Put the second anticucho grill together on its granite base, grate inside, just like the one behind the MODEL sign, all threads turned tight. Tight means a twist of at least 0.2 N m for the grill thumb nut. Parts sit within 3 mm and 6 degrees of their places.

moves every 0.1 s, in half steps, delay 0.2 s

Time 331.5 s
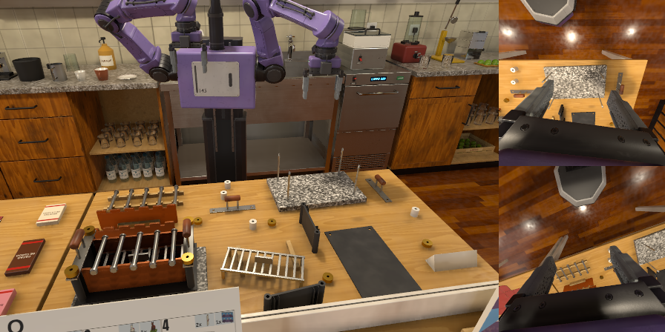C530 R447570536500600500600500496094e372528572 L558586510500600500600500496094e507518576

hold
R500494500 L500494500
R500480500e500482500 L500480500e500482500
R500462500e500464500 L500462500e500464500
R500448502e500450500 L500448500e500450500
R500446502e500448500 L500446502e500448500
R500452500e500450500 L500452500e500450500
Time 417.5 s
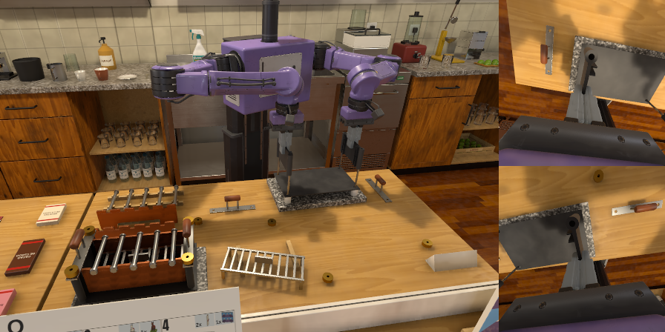C530 R527619476501600500402501482004e443562471 L583619486500600500401500483004e628572557

R502502501 L500502500
hold
hold
hold
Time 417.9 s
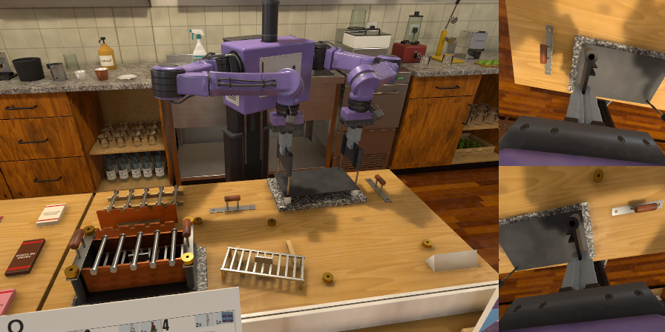C530 R527620476500600500402500482004e443562471 L583620486500600500401500483004e628572557

hold
hold
L499498502
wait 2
R498510501 L499510502
R498524501 L499524502
R499550502 L499548502e501534504
R500568500 L499566502e499544504
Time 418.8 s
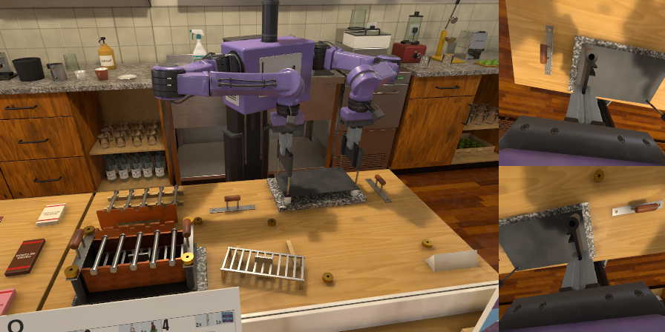C530 R527621476500600500402500482004e443562471 L583621486500600500401500483004e628573557

R500574500 L499574502e497546503
R500566500 L499568502e495542503
R499544502 L499548502e497528503
R499526502 L499526502
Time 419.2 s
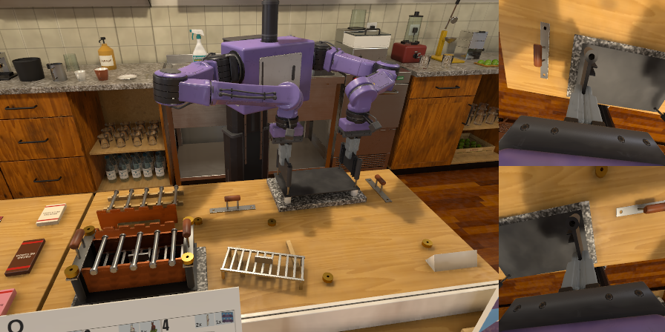C530 R527633476500600500402500482004e444567470 L583633486500600500401500483004e628580558

L499510502
hold
L499500502500500500500
hold
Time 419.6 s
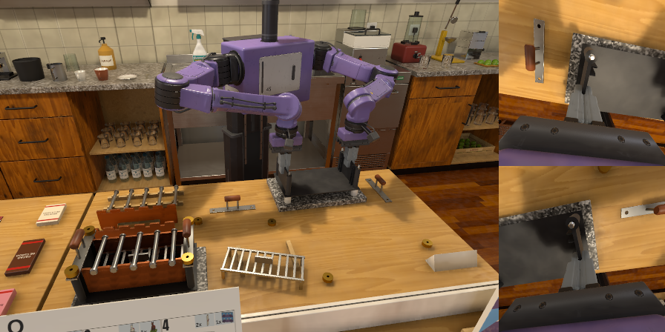C530 R527637476500600500402500482004e445568470 L583637486500600500401500483004e627582558

hold
R499502502500500500514 L499502502500500500514
hold
hold
hold
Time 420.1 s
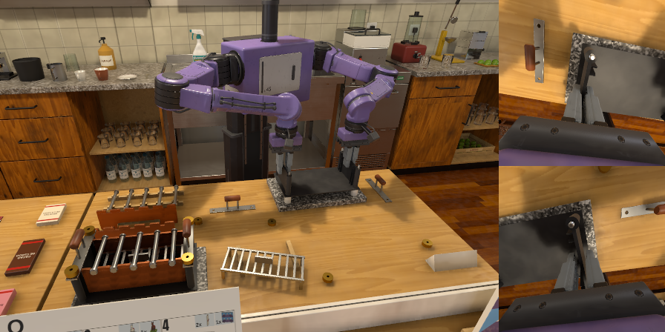C530 R527638476500600500402500482018e444568470 L583638487500600500401500483018e627582558

R500496500 L500496500
R500484500 L500486500
R497470497500502500512 L501470502500498500500
R480452488500508500500 L507450510500490500500
R459442478500518500500 L518436524500478500500e523460521
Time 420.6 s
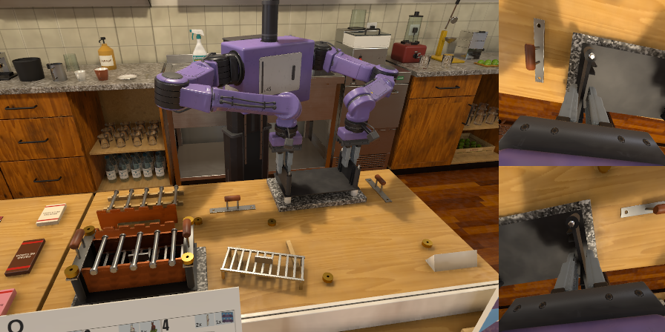C530 R527636476500600500402500482018e444568470 L583636487500600500401500483018e627582558

R424450460500532500500 L533440545500460500500e536462541
R396470443500544500500 L546452565500442500500
R376488431500552500500 L557466579500430500500
R367496427501556502500 L559474585502426501500
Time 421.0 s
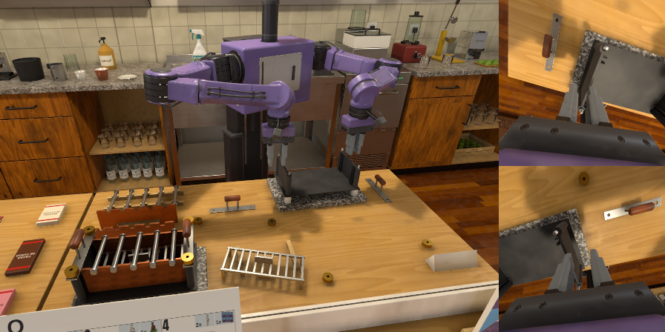C530 R518627471501600500400501495030e437565473 L587626492500600499406500467018e631576561

R363500426501558502500 L562480588502424501500e543468596
R361502425499560502500 L562480588502422501500e537474598
R361504425499560502500 L564482589502422501500e530480600
R361502425499558502500 L564480589502422501500e524480607
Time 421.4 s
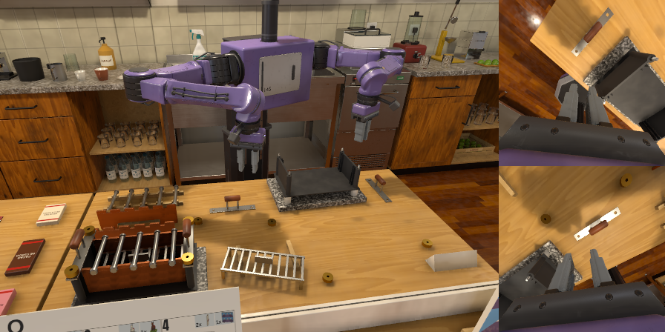C530 R495626458501600500404501529030e418568486 L598622507500600499430499429018e640569577

R361502425499558502500 L564482589502422501500e515480606
R362502423499558502500 L562482588502422501500e509486609
R362500423499560502500 L563480586502422501500e502494609
R362502423499560502500 L563480586502424501500
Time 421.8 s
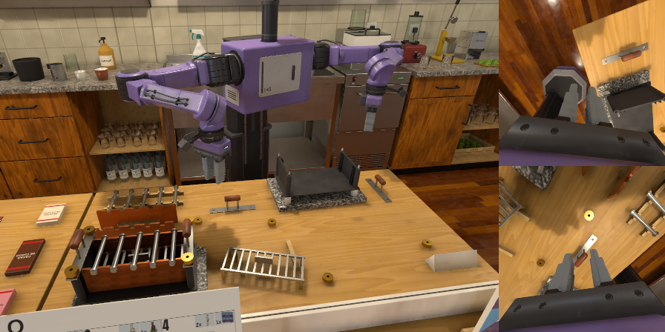C530 R471627445501600500421501561030e408572499 L609618522500600499470499405018e645566596

R362502423499558502500 L565480587502424501500
R362502423499558502500 L562482588502422501500
R364502424499558504500 L561482586502424501500
R367506427499556504500 L556482580502430501500
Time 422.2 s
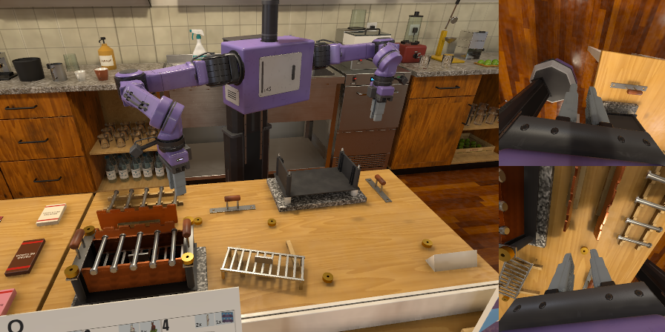C530 R446627431501600500447500585030e405573504 L620614537500600499517499401018e644565616

R386518439499548502500 L546486563502444501500
R410528451499538502500 L533492545504460501500
R445532468499524502500 L518496524502478499500
R470530481
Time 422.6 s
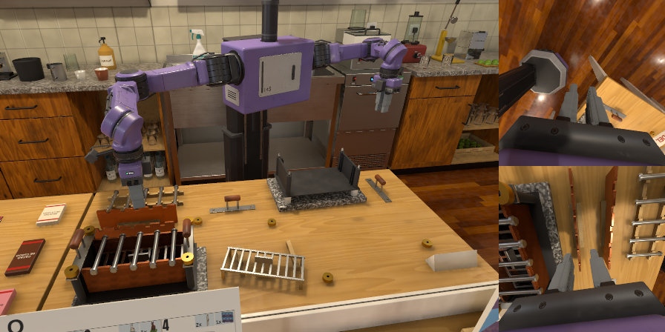C530 R423629418501600501480500598030e407573500 L630611551500600499556499417018e639568634

R490520493 L503500503
R496508499498502501500 L502500501502500501500
hold
R500500500
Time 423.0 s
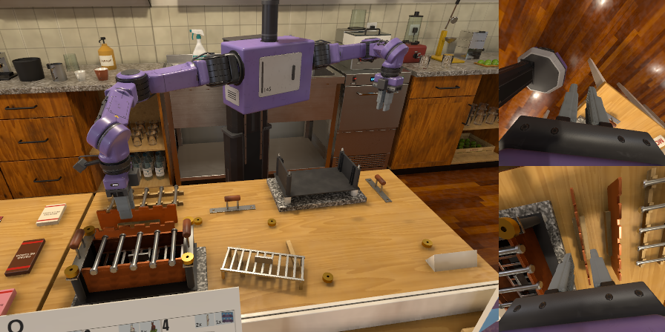C530 R419633416500600500485500599030e408572499 L631611552500600500559500420018e638568635

hold
hold
hold
R499510502
R501524502
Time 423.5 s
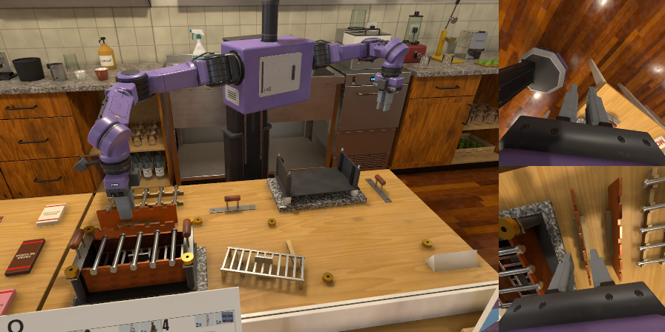C530 R419633416500600500485500599030e407572499 L631611552500600500559500419018e639568635

R501548504
R501564504502500501500
R501568502
R501560502
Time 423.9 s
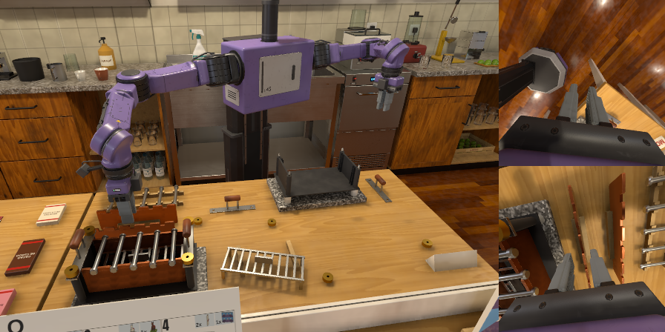C530 R419639417500600500485500599030e408573499 L631611553500600500559500419018e639568635

R500544500
R499526502
R500512500
hold
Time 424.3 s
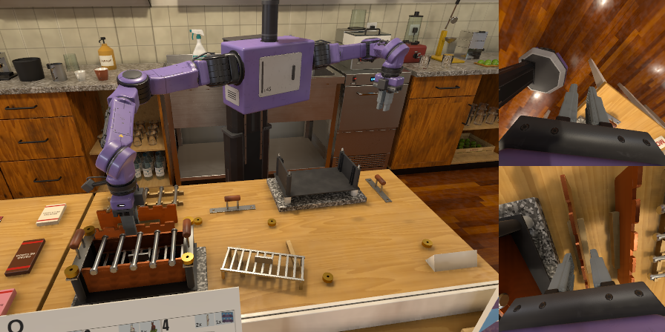C530 R419649417500600501485499599030e409573497 L631611552500600500559500419018e639568635

hold
hold
R500498500500500500470
hold
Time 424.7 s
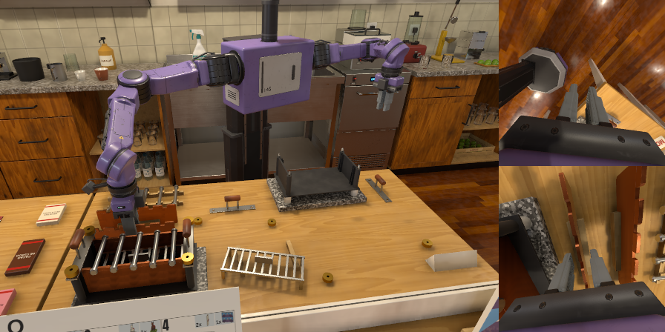C530 R420650417500600501485499599030e409573497 L631611552500600500559500419018e639568635

hold
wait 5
R502498501
hold
hold
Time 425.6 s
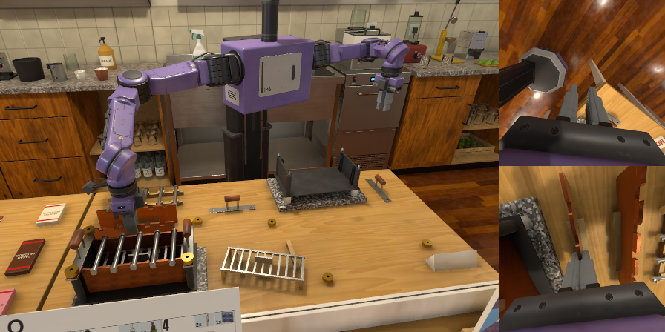C530 R420650417500600501485499599005e409573497 L631611552500600500559500419018e639568635

R502484501
R507466504
R526442512
R550426521
R584420534
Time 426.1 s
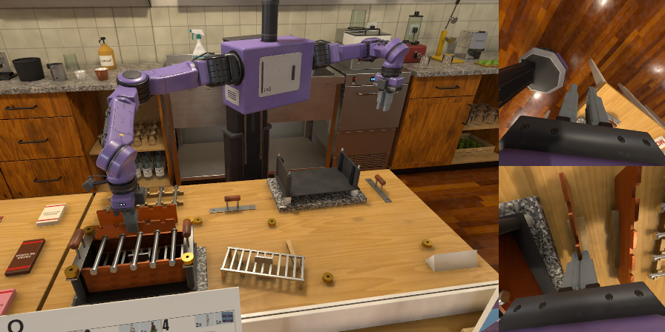C530 R421645417500600500485500599005e408573499 L631611552500600500559500419018e639568635

R608420543500498500500
R626426548
R631430550
R633432550
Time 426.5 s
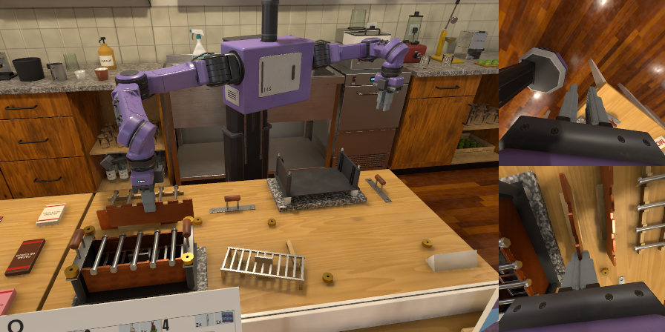C530 R438631424499600499485501599005e406573502 L631611552500600500559500419018e639568635

R633430550
R635432553
R637434553
R638440554
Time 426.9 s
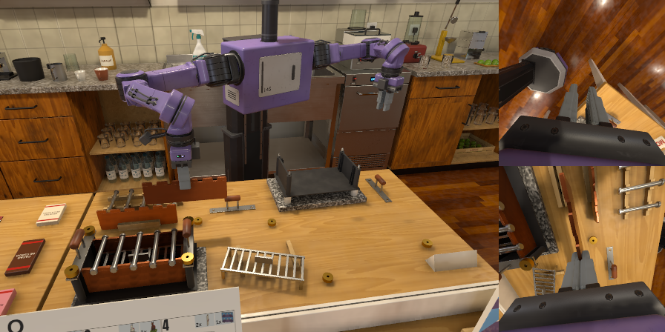C530 R461619433499600500485500599005e409571498 L631611552500600500559500419018e639568635

R640444555502498499500e548470441
R642454555e558472435
R644464558
R646474558500498500500
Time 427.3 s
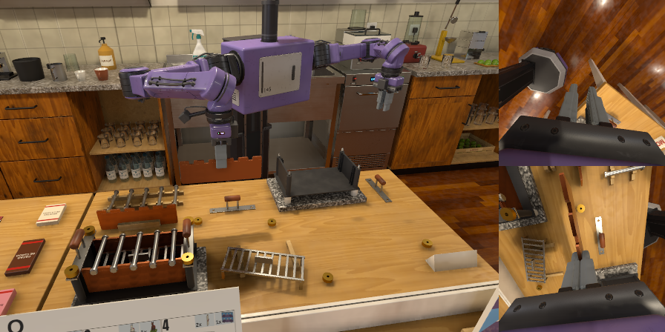C530 R486609442499600500484500599005e417566488 L631611552500600500559500420018e639568635

R648482559
R649490559
R649496559501498498500
R649500559
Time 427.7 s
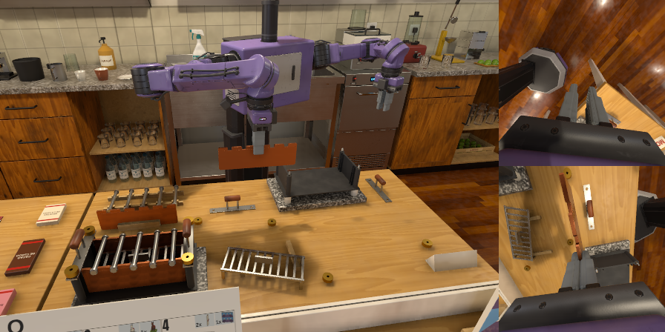C530 R511605452499600500484500599005e432561476 L631611552500600500559500419018e639568635

R649500559
R648502559
R642506557
R623516550501498498500e616510487
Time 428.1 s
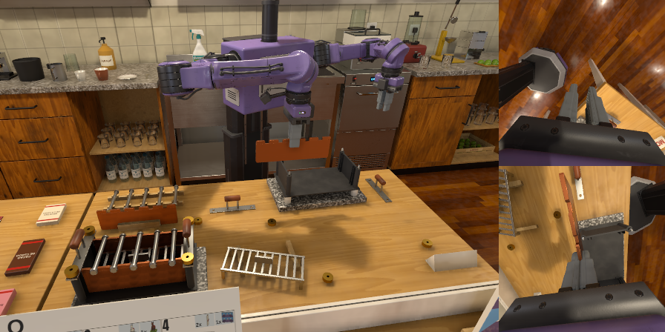C530 R537606462499600500483500599005e455558468 L631611552500600500559500419018e639568635

R597528540e595522494
R559532525e557522497
R530528513
R510518503
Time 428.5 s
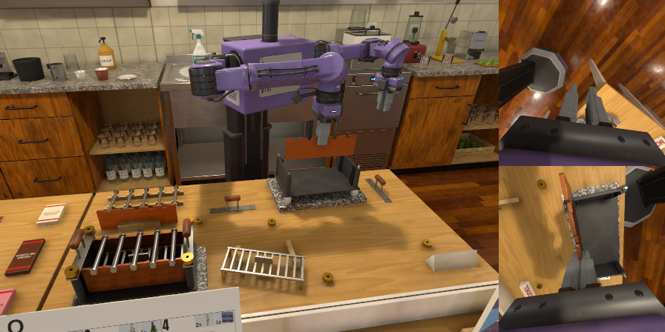C530 R555609469499600500482500598005e470559466 L631611553500600500559500419018e639568635

R504508501
hold
R501500502
hold
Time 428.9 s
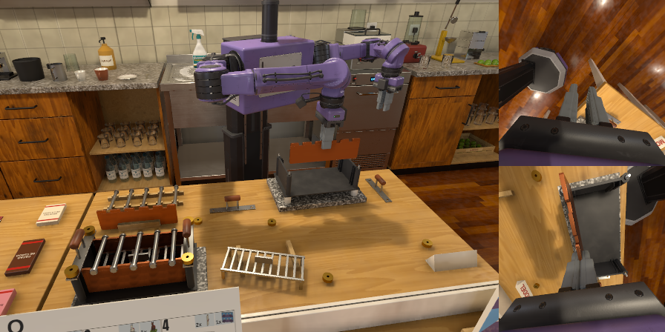C530 R557612470499600500482500598005e474562466 L631611552500600500559500419018e639568635

hold
hold
hold
R498500499
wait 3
R499504502
R499512502
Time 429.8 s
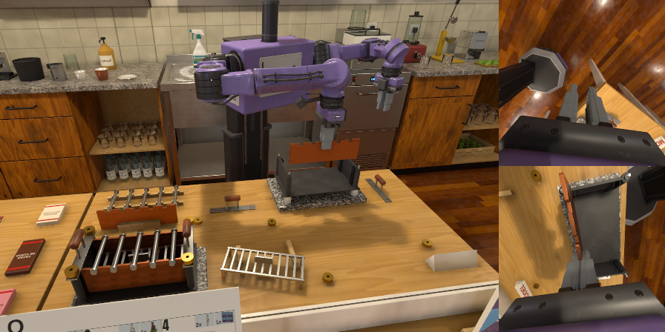C530 R557612470499600500482500598005e474562466 L631611552500600500559500419018e639568635

R500524500
R502530501499500498500
R502530501
R500526500
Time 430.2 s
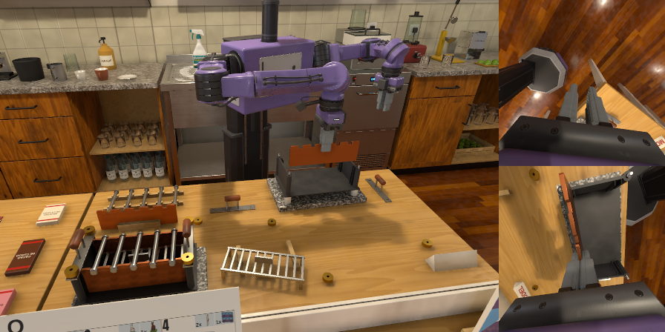C530 R557615470499600500482500598005e474563466 L631611552500600500559500419018e639568635

R500520500
R500516500
R500514500
R500514500
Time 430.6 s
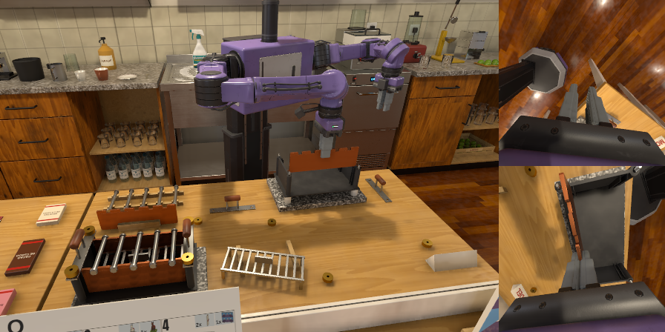C530 R557620470501600500482500598005e473566466 L631611552500600500559500419018e639568635

R500512500
R500508500
hold
hold
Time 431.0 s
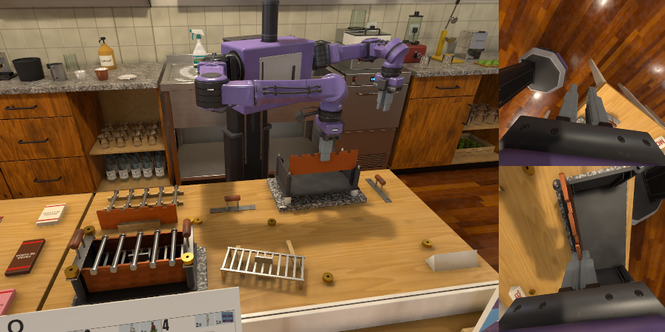C530 R557623470500600500482500598005e473567466 L631611552500600500559500419018e639568635

hold
R499508502
R499522502
R498544501
R498558499
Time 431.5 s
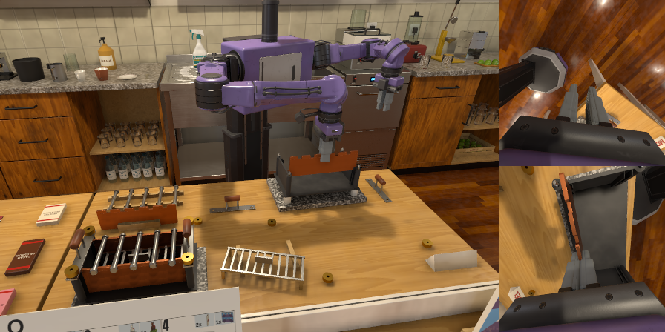C530 R557624470501600500482500598005e473567466 L631611552500600500559500419018e639568635

R500562500
R500554500
R500538500
R500522500
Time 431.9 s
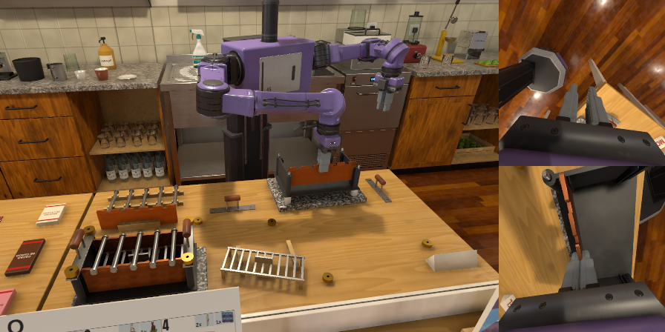C530 R557635470500600500482500598005e474573466 L631611552500600500559500419018e639568635

hold
hold
hold
L500500500
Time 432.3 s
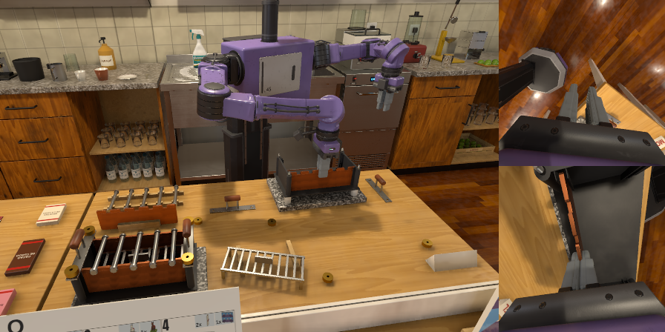C530 R557637470500600499482501598005e474574466 L631611553500600500559500419018e639568635

hold
R499504502500500500513
hold
R500502500
hold
R500496500
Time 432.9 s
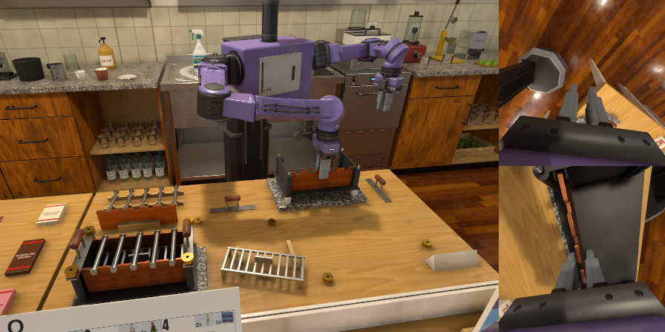C530 R557638470500600499482501598018e474574466 L631611553500600500559500419018e639568635

R498484499
R496468499500500500512
R481444495
R461426491
R426424483
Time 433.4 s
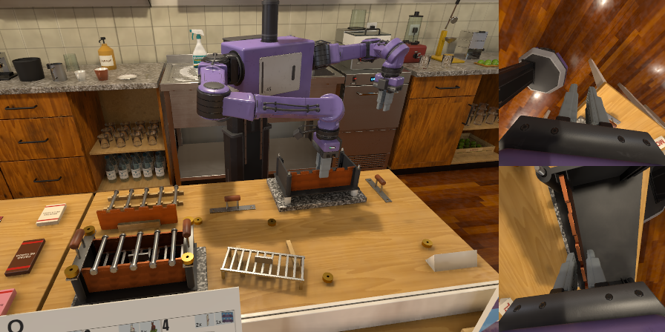C530 R557635470500600499482501598030e473572466 L631611553500600500559500419018e639568635

R394436476502502501500
R368456469
R354472465
R350484464
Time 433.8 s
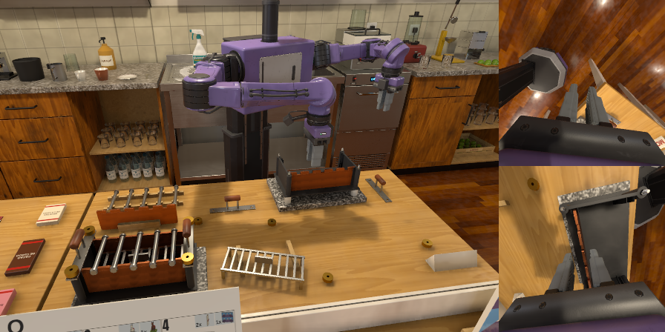C530 R546623468501600499482501598030e462567466 L631611553500600500559500419018e639568635

R350492464
R348496465
R348500465
R348500463499502502500
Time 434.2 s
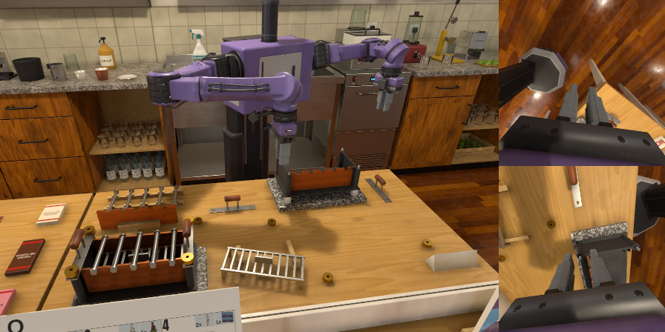C530 R520619461501600500483500599030e437566473 L631611552500600500559500419018e639568635

R348502463
R348502465
R346502464
R346500464e437516588
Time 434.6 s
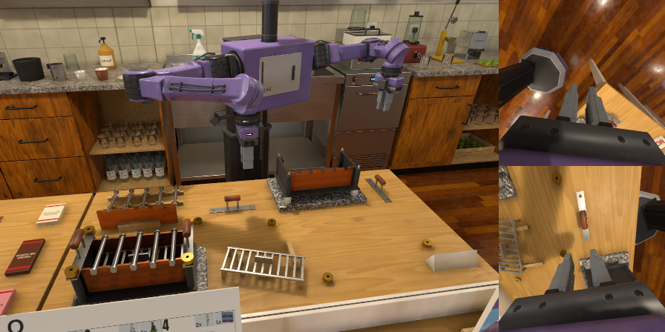C530 R490619454501600499484501599030e412569492 L631611553500600500559500419018e639568635

R346500462501502502500
R346502462
R346504462
R348510463
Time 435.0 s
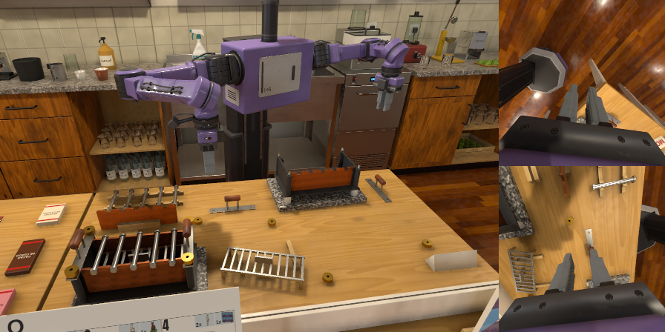C530 R464619447501600500484500599030e403572508 L631611553500600500559500419018e639568635

R348514463
R352526464
R360538466
R385554473499502502500e496500515
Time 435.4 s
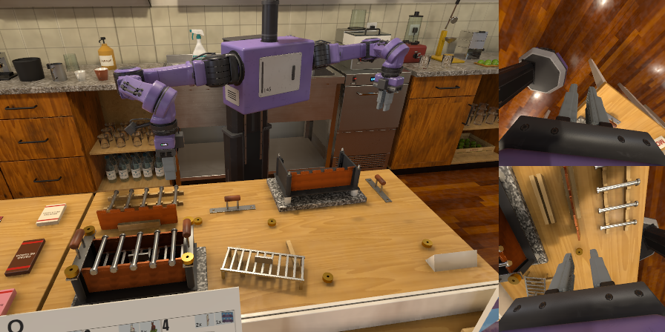C530 R437621441501600500485500599030e400573516 L631611553500600500559500419018e639568635

R412560479e498500508
R447552489e499500502
R473538494
R490522497
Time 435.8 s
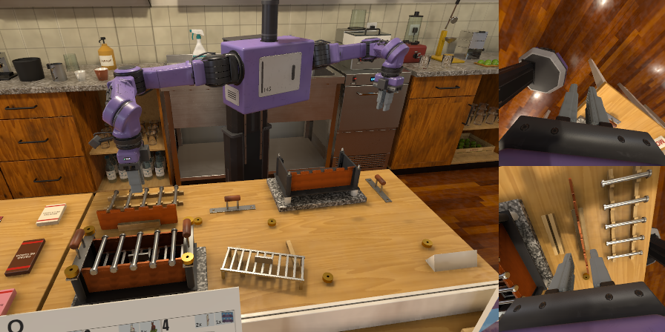C530 R418630436501600500485500599030e399573518 L631611553500600500559500419018e639568635

R498510499
hold
hold
hold
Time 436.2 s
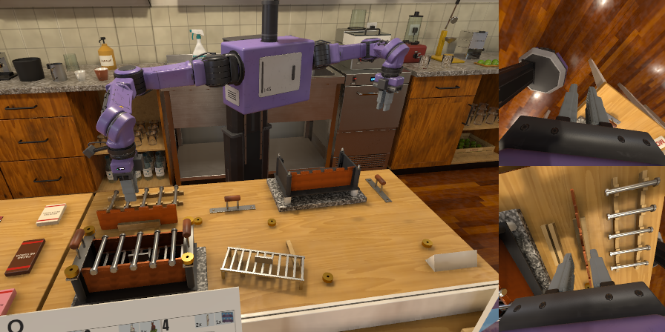C530 R416634436500600500485500599030e399574518 L631611553500600500559500419018e639568635

hold
hold
hold
R501498498
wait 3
R501512502
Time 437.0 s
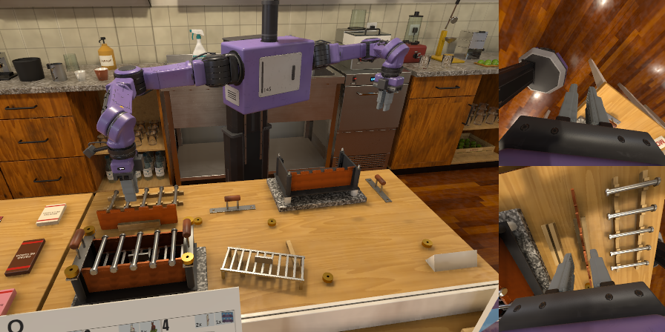C530 R416634435500600500485500599030e399574518 L631611553500600500559500419018e639568635

R503526505
R502548507
R502562507
R501566504
R501560502
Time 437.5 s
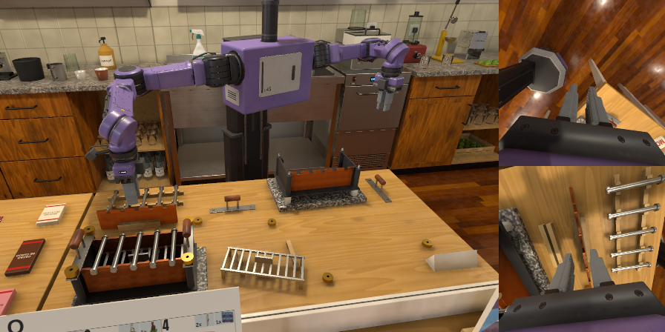C530 R417639436500600500485500599030e399575518 L631611553500600500559500419018e639568635

R502542501
R502526501
R500512500
hold
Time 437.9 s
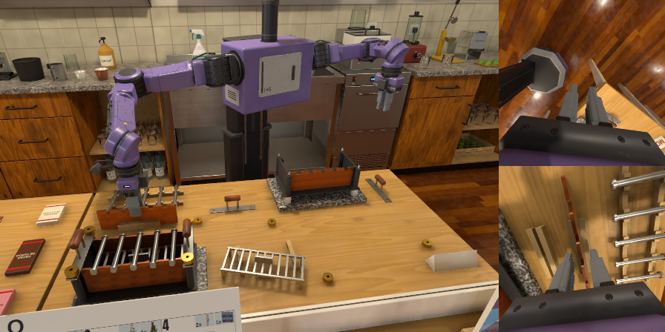C530 R417648437500600500486500599030e400576517 L631611552500600500559500419018e639568635

hold
hold
R500498500500500500470
hold
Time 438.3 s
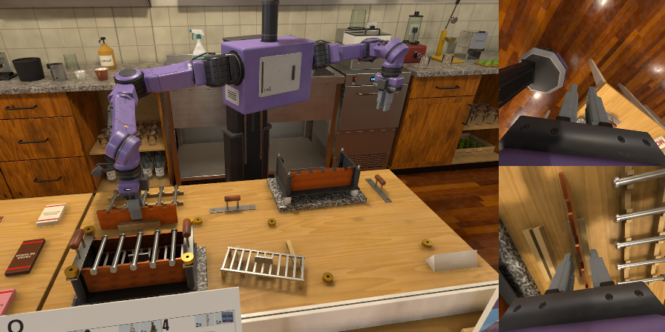C530 R417650437500600500485500599030e400576517 L631611553500600500559500419018e639568635

hold
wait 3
R502484501
R507468504
R526444512
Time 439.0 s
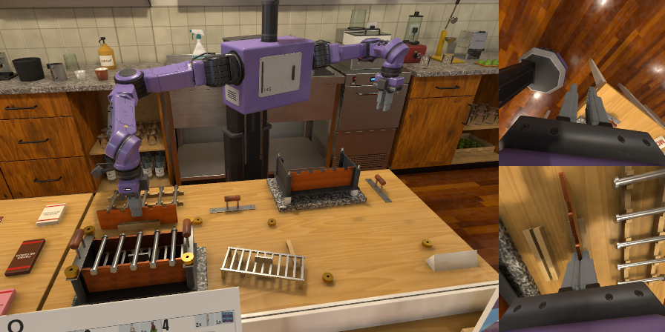C530 R417650437500600500485500599005e400576517 L631611552500600500559500419018e639568635

R550426521
R584418534
R608420545
R624428552500498500500e501490496
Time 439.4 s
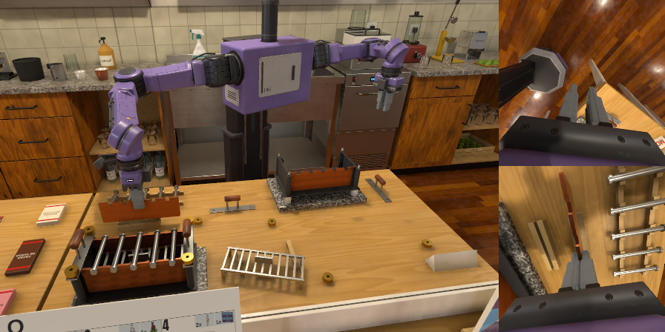C530 R422640439500600499486501599005e399575520 L631611552500600500559500419018e639568635

R630430554e504490485
R632432554502498499500e505490474
R634432555
R634434555
